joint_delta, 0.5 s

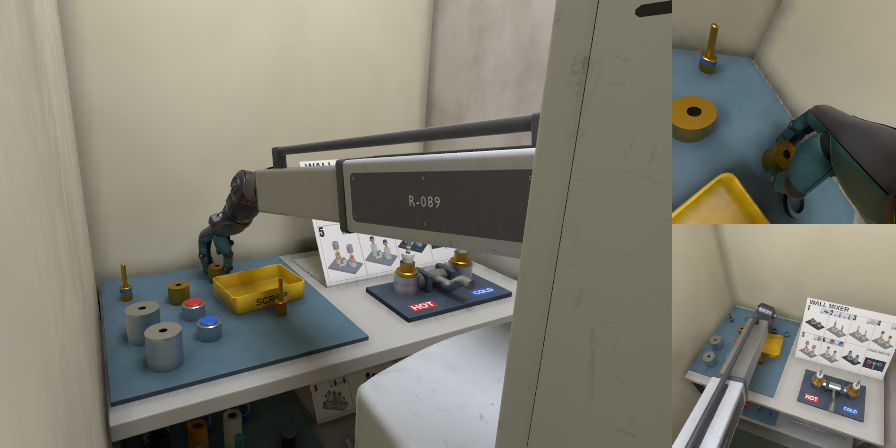R joints -10 80 255 15 -46 -26, 854 200 36, 0 0 -100, 88 48 0, 37, tips 15 19 122, 24 70 123, 6 71 123, -8 29 64, -17 31 56. Torso joints 699. Base. Camera -147 353 433, 88 -39 -28, -40 -92 2

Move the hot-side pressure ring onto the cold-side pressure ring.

R506534487496465505501t500502501i500503500m501501500r499501507l501499508
